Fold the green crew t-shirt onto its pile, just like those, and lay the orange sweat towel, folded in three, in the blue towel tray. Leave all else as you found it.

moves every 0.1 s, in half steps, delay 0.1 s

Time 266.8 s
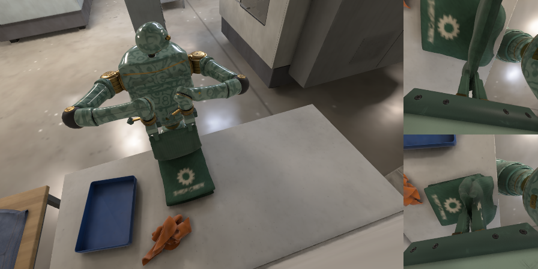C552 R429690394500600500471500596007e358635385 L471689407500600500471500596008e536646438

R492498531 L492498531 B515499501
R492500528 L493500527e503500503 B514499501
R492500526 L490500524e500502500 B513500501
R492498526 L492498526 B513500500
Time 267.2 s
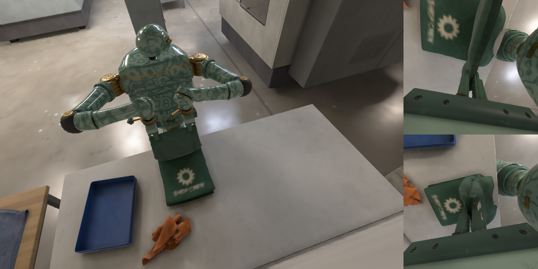C552 R429690395500600500471500596007e359635379 L471689407500600500471500596008e539645432

R495498525 L495498525 B512499500
R493500521 L495498523 B511499501
R492500520 L492500520 B510500501
R493498521 L494498520 B510500500
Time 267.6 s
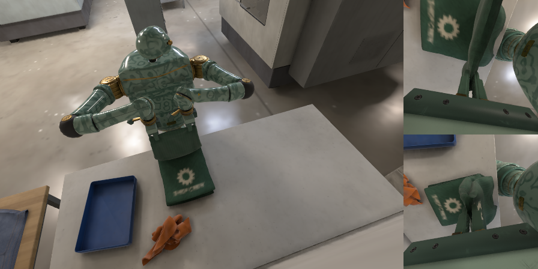C552 R429689394500600500471500596007e360636374 L471689407500600500471500596008e540644428

R497498520 L496498518500502500500 B509500500
R496500516 L496500516 B508500500
R494500514 L494500514 B507500500
R494498514 L494498514 B507499501
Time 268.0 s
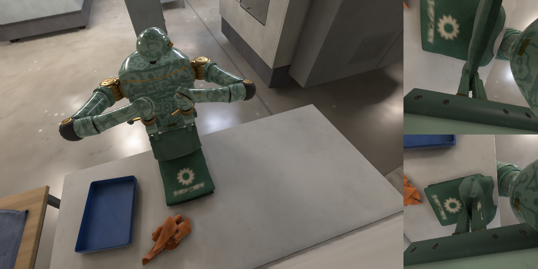C552 R429689395500600500471500596007e361636370 L471689407500600500471500596008e541643424

R496498513 L496498513 B506499501
R497500509 L497500509 B505500500
R499500507 L497500509 B504500500
R500498508 L499498507
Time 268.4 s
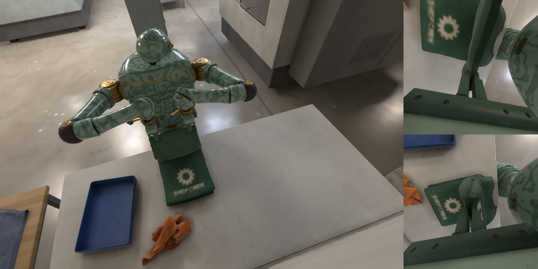C552 R429689394500600500471500596007e362636368 L471689407500600500471500596008e542643422

L499498504 B501500500
L499498504
hold
hold
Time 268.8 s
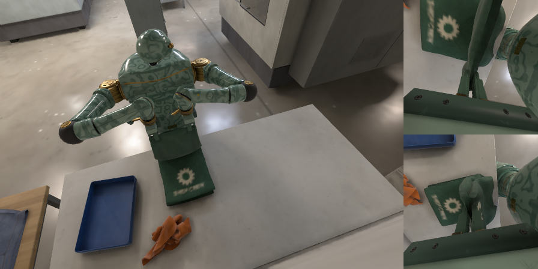C552 R429689395500600500471500596007e363636367 L471689408500600500471500596008e542642421

hold
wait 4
R504512487 L504512487
R508526472501500501500 L510526473503500500500
R511532463503500500500 L512532465
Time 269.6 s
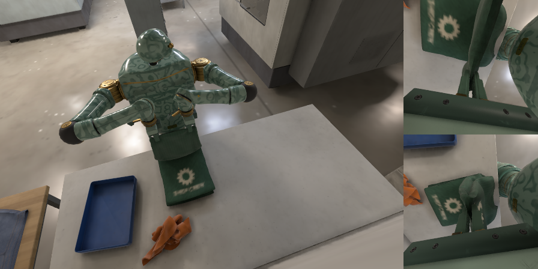C552 R430691393500600500471500596007e363637367 L472690406500600500471500596008e542643421

R511530466503500500500 L512532465
R510530467 L511532466500500500500
R510530467500502500500 L510530467501500501500
R511532466503502500500 L511530466
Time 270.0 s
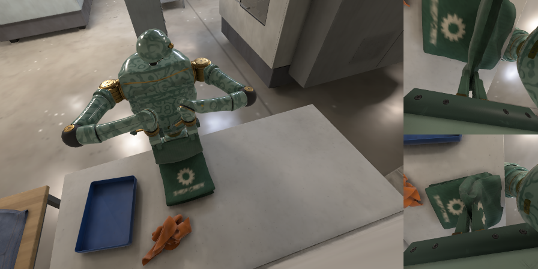C552 R432698385499600502471498596007e363641366 L474698398500600502471498596008e543650421

R512530465 L511532466501500501500
R511532463503500500500 L512534465503500500500e494538500
R511536463503500500500 L512536465503500500500
R511538463504500501500 L511538463503500500500
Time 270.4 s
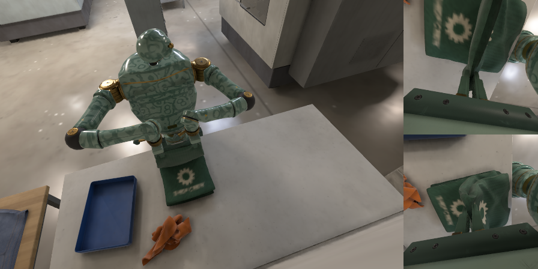C552 R435705377499600505471495596007e364645366 L477705390499600505471495596008e542658421

R511536463504500501500 L511538463503500500500
R512536462503500500500 L511536463504500501500
R511538463503500500500 L512536462503500503500
R511536463504500501500 L512536462503500503500
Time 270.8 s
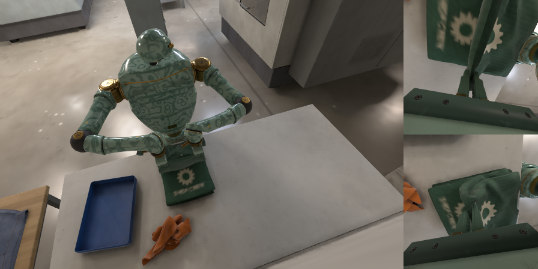C552 R437714369498600508471492595007e367649366 L479713382498600508471491595008e539664420

R510536462 L511538463503500500500
R510534465503502500500 L510534465503500500500
R510530467503502500500 L508530469
R510526470503500500500 L510528470501500501500
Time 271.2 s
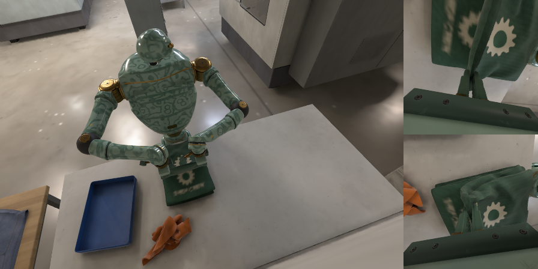C552 R439722361497599511471488595007e370654365 L482721374497599511471488595008e536670419

R510528470501500501500 L510528470503500503500
R510528470501500501500 L508528469504500501500
R510528470503500500500 L510528470
R508528469503500500500 L510528470501500501500
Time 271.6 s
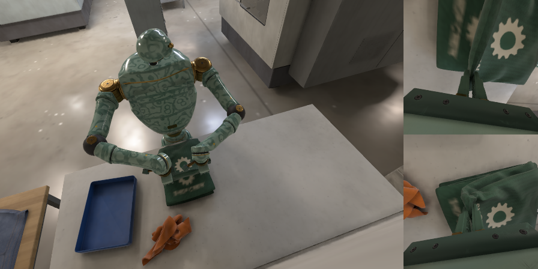C552 R442728355496599513471486595007e375657365 L484727367496599514471485595008e531674417

R508528469503502500500 L510528470501500501500e473522490
R510526470503502500500 L508528472503500500500
R508526472503500503500 L508526472
R506516483501500501500 L504514482500500500500
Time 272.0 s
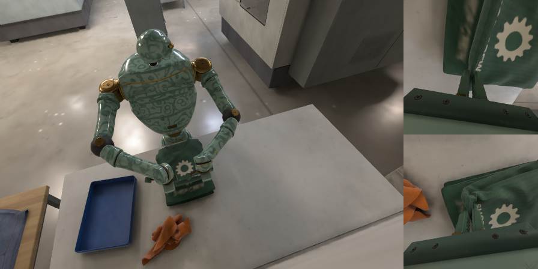C552 R444734348495599516471483594007e381661366 L486734361495598517471483594008e526677415

hold
hold
hold
hold
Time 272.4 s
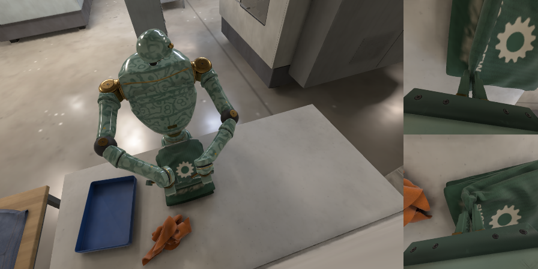C552 R444736346495598517471483594007e384662367 L486735359495599516471483594008e523678414

hold
R501504493501500501500 L503506494503500500500
R504508487504500501500 L504510487504500501500
R504512484507500501500 L504512484506500503500
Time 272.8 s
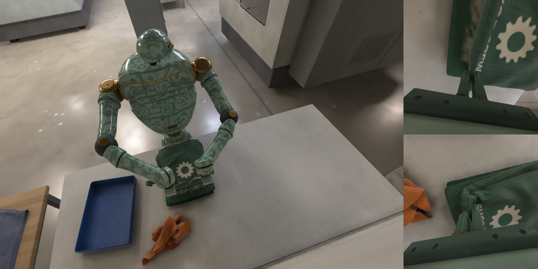C552 R444736345494598517471482594007e385662367 L487736358495598518471481594008e522678414

R504514484507500501500 L504512484506500503500
R504514484504500501500 L504512484506500500500
R506512486504500501500 L504512484506500500500
R504510487504500501500 L504510487504500501500
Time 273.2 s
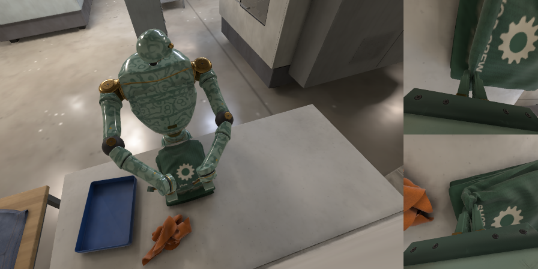C552 R445739342493597522471477593007e391664368 L488738355493597523471476593008e516678411

R503510489504500501500 L504508490504502501500
R503508489504500501500 L504508490
R504508490504500501500 L503508489503500500500
R504510490503500503500 L503508489503500500500
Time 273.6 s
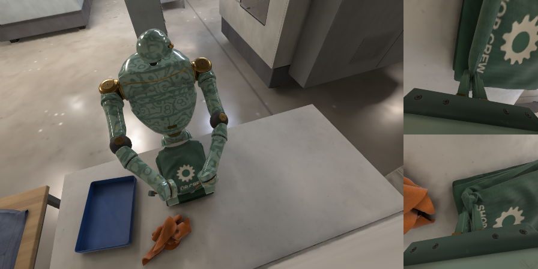C552 R446741339492596526472473592007e398666371 L489741352492596526472473592008e509677408

R504508490503500503500 L501508490503500500500
R501504493 L501506496
L501502499500500500500
hold
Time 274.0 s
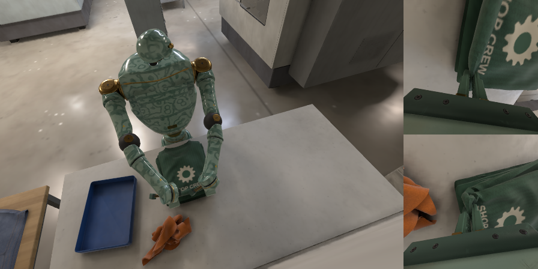C552 R447743337491596528472471591007e406668374 L489742351492596528472471592008e502674406

hold
hold
R501500496496500499504 L501500496496500499510
R503500491490500496516 L503500489491500497515
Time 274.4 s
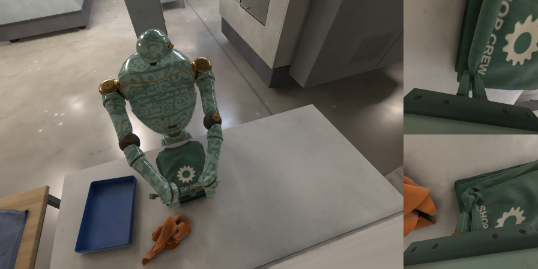C552 R447743337491596528472471591007e406668374 L489742350492596528472471592008e501674406

R504500487487500496500 L504500487489500497500
R503498489489500497511 L503498489487500496511
R504498490489502497500 L503498491487500496500
R504498490487502496512 L503500491489500497512
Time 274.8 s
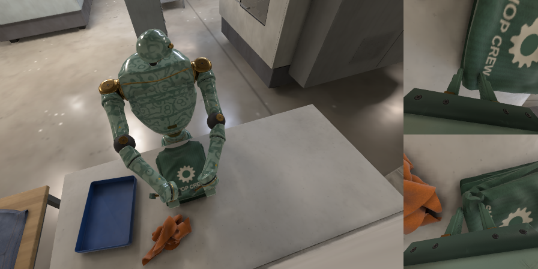C552 R447743335493598520471479593034e402667372 L490742348495598520471480594034e506675407

R503498489489500494500 L501500490489500497500
R503498489490500496500 L503498489489500497500
R504498484489500497500 L506498486489500497500
R507498482489500497500 L507498482489500497500
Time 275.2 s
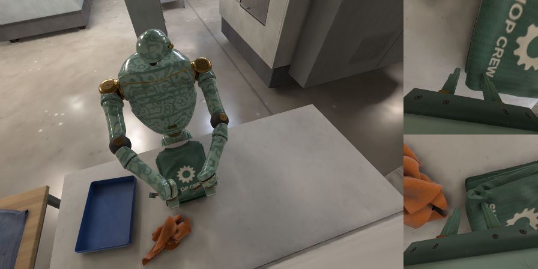C552 R448743332496599512471488595046e397666370 L491742345497599511471488595046e510677409

R506498480490500496500 L507498479490500496500
R506498480490500496500 L507498479490500496500
R506498480489500497500 L504498479489500497500
R506494483489500497500 L506494483489500497500
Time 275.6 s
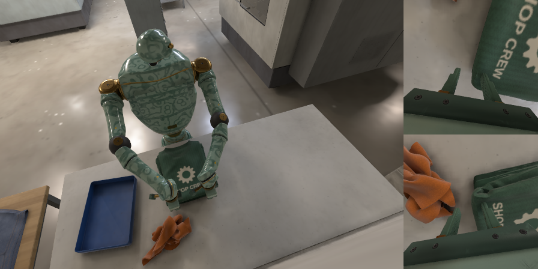C552 R450743328499600504471496596046e397666370 L492742341499600504471496596046e510676408

R499474493491500497500 L506474497490500499500
R490452507491500497500 L503452511491500497500
R483434517491500497500 L504432521491500497500
R482424521491500497500 L503424525491500497500
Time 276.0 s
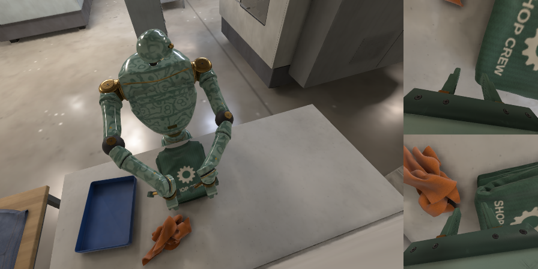C552 R449736327501600497471503596046e392663368 L493735341501600497471503596046e516676410

R483428520493500499500 L503428525493500499500
R486442517494500500500 L503442523496500499500
R492466511 L502466513499500499500
R496488504500500500500
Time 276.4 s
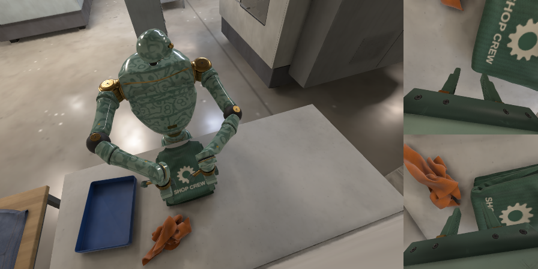C552 R446722331502600491471509595046e381653365 L494722346503600491471509595046e527672414

hold
R500500500
L500498503
R497498500 B500500501
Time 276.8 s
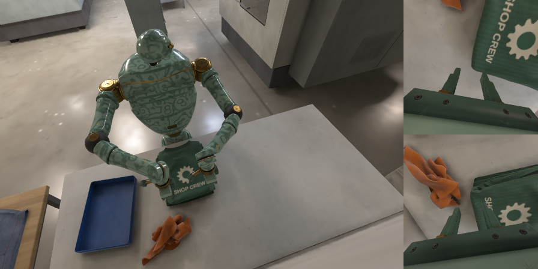C552 R446722331502600491471509595046e380653365 L493721346503600492471509595046e527671414

R492498500500502500500 B500500503
R489498500 B500500505
R484498499500504500500 B500500508
R479500499500504500500 B500500510
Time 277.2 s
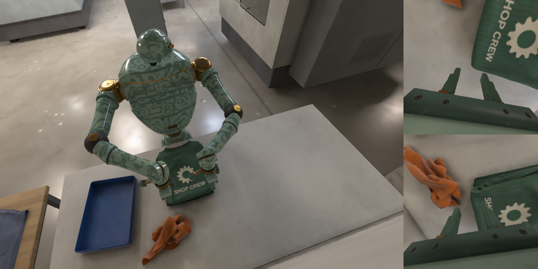C552 R445722331502600492471509595046e380652365 L495721346503600492470508595046e528671414

R476500499500504500500 B500501512
R470500499500506500500 B500501514
R467498499500506500500 B500500516
R463498497500506500500 B500500517
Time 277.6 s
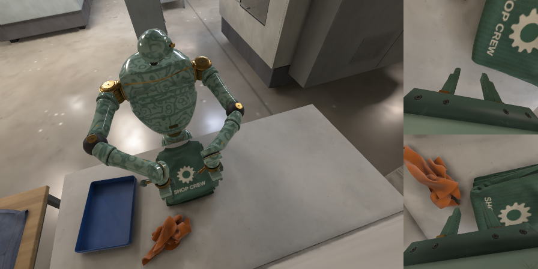C552 R445722331502600491471509595046e379652363 L500721349503600492466508594046e530671418

R459498496500508500500 B501501519
R459498496500508500500 B501501520
R458500497500508500500 B500501521
R452500498500510500500 B500501522
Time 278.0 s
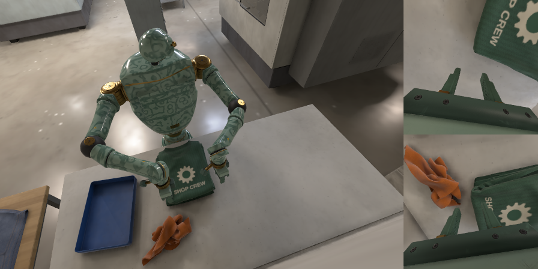C552 R446722331503600491471509595046e378652360 L507721353504600492461508592046e533671424

R449498498500510500500 B500501523
R450498496501510501500 B500501524
R452500495501510501500 B500501525
R450500496500508500500 B500500525
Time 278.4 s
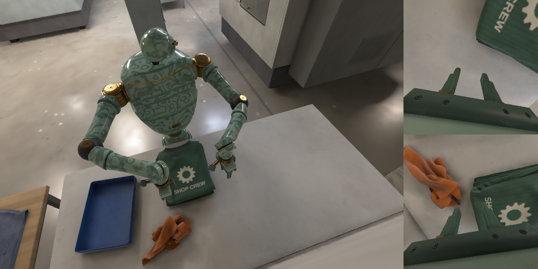C552 R445722331502600492471509595046e376652357 L516721359504600493455508589046e537671431

R449498498500508500500 B500500524
R448498496500510500500 B500501523
R452500495500510500500 B500501523
R456500496500510500500 B501501523
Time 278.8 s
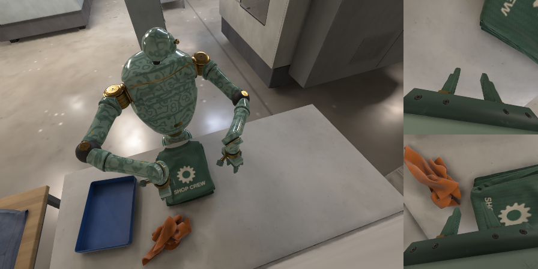C552 R445722331503600491471509595046e376651354 L524721366505600493448509585046e540671439

R456500496501508501500 B501501522
R456500496501508501500 B500501520
R460498497500508500500e469492506 B500500519
R465498499500506500500 B500500518
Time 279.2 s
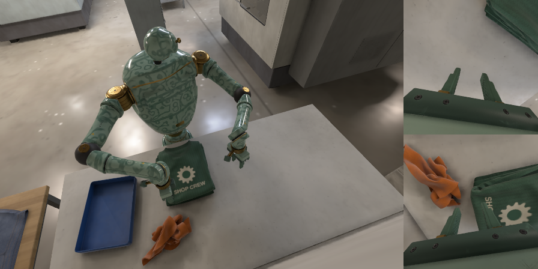C552 R446722331503600492471508595046e376651352 L531721372505600493443508582046e543671446

R467498499500506500500 B500501516
R469500497500506500500 B500501514
R476498499500504500500 B500500512
R479500499500504500500 B500500510
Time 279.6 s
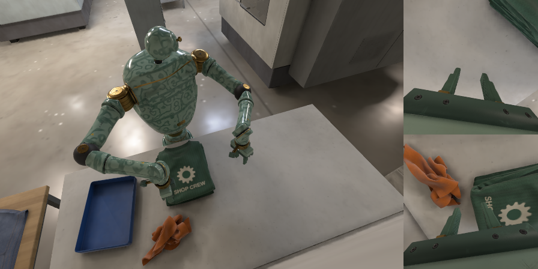C552 R446722331503600492471509595046e375650350 L536721377505600493439508579046e544671452

R482500499 B500500508
R487500499500502500500 B500500506
B500500504
hold
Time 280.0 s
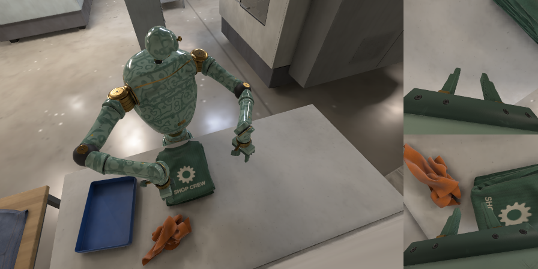C552 R446722331503600492470509595046e375651350 L538721380506600494438508578046e544671455

R499498501
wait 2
R500500497500500500505
R501506479503506500500
R500512458504512501508
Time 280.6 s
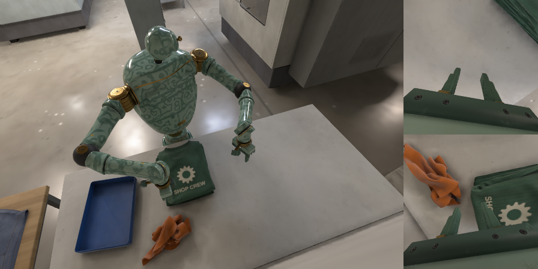C552 R446722331503600492470509595050e375650349 L538721380506600494437509578046e544671455

R501516439504516501500
R502520426506518500507
R502522424507520501500
R502520424507520501505
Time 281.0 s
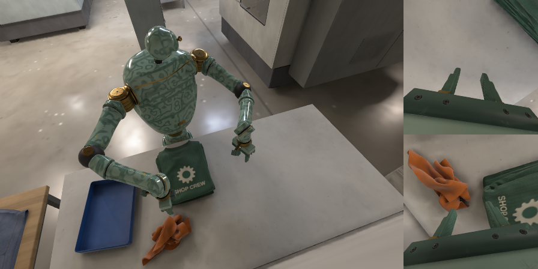C552 R446725319502600496481505598065e381653348 L538721380506600494438509578046e544671455

R502518432504516501500
R501514445503514500500
R500508469
hold
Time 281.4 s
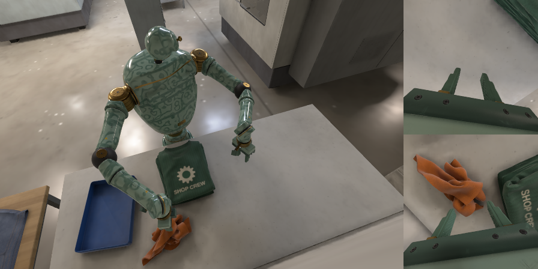C552 R447730304500600500493500600070e393656348 L538721380506600494438509578046e544671455

R500498500
hold
hold
hold
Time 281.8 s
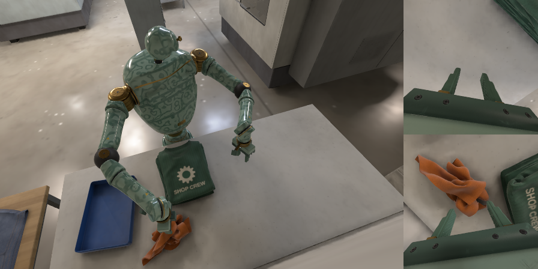C552 R447730303500600500494500600070e393657348 L538721380506600494438509578046e544671455

hold
R500498503
hold
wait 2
R497514500500504500497
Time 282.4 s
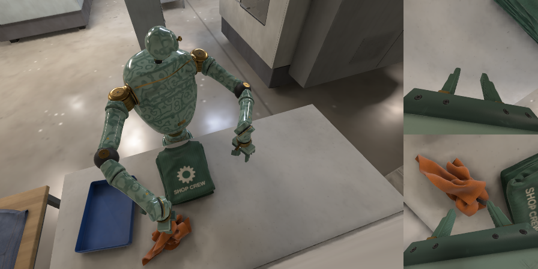C552 R447730303500600500494500600070e393657348 L538721380506600494438508578046e544671455

R497532497500506500500
R497544497500506500497
R497548497500506500500
R497544497500506500500
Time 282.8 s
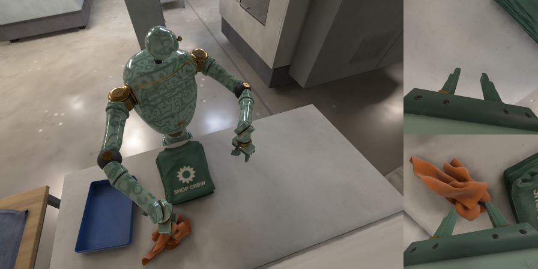C552 R446737302500600500498500600064e395660349 L538721380506600494438508578046e544671455

R496538499500506500500
R497530500
R500524500
R500522500499500499497
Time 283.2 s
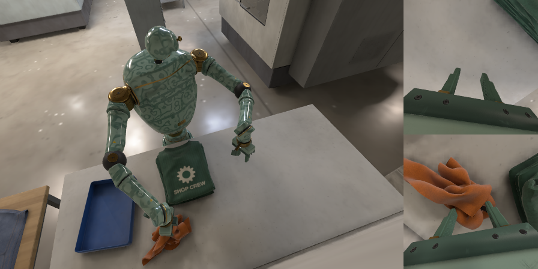C552 R446745302500600501502499600064e397665350 L538721380506600494438509578046e544671455

R500520500
R499514501
hold
hold
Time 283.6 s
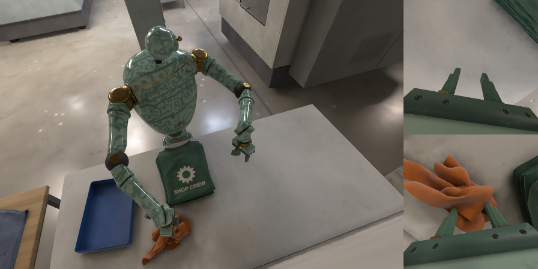C552 R446749302501600500502500600061e399667350 L538721380506600494438508578046e544671455

R500498500499500501496
hold
R499498501500500500497
hold
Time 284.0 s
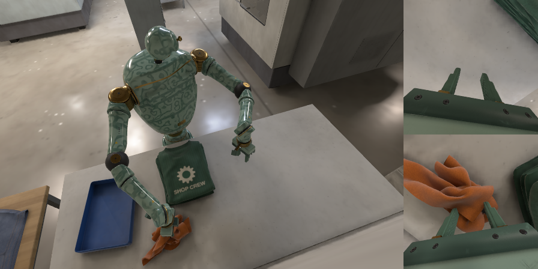C552 R446749302500600500502500600054e399667350 L538721380506600494438508578046e544671455

hold
R500498500500500500496
hold
hold
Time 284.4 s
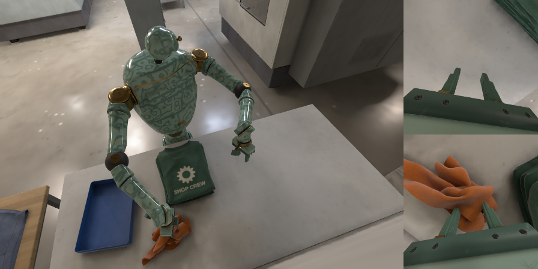C552 R446749302500600500502500600050e399667350 L538721380506600494438508578046e544671455

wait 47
R500498500500500500496
hold
R500500503500500500497
R500500503
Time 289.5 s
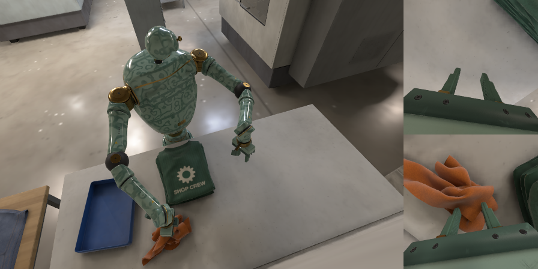C552 R446748302500600500502500600043e399667350 L538721380506600494438508578046e544671455

hold
R500498500500500500496
hold
R500498500500500500497
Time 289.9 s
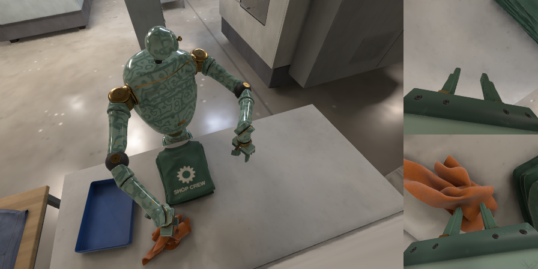C552 R446749302500600500502500600039e399667350 L538721380506600494438508578046e544671455

hold
hold
R499498501500500500496
hold
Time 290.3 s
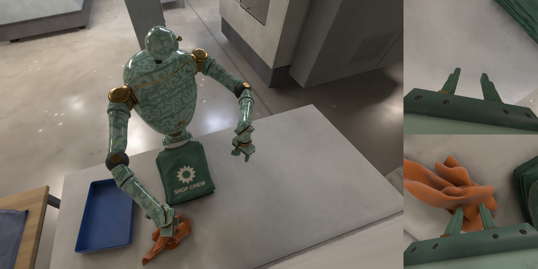C552 R446748302500600500502500600032e399667350 L538721380506600494438508578046e544671455

R499500501
hold
R500500500500500500496
R500498500
